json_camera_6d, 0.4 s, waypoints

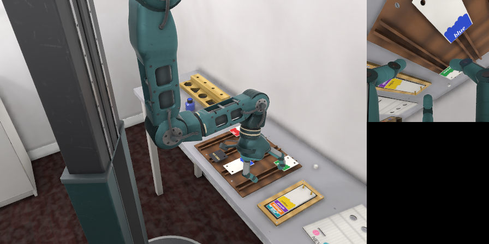R 257 143 958, 46 64 62, 64 -72 27, 84, tips 0 -50 153, 44 25 153, -44 25 153. Base. Camera 752, -5 -81 -58
{"arm": {"position": [0.257, 0.143, 0.958], "rotation": [-0.616, -0.279, 0.737, 0.643, -0.719, 0.265], "gripper": 0.084, "thumb": [0.000, -0.050, 0.153], "index": [0.044, 0.025, 0.153], "middle": [-0.044, 0.025, 0.153]}, "base": [0.000, 0.000, 0.000]}

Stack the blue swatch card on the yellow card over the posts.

{"arm": {"position": [0.228, 0.129, 0.982], "rotation": [-0.894, 0.169, 0.414, 0.143, -0.769, 0.623], "gripper": 0.085, "thumb": [0.000, -0.050, 0.153], "index": [0.044, 0.025, 0.153], "middle": [-0.044, 0.026, 0.153]}, "base": [0.000, 0.000, 0.000]}
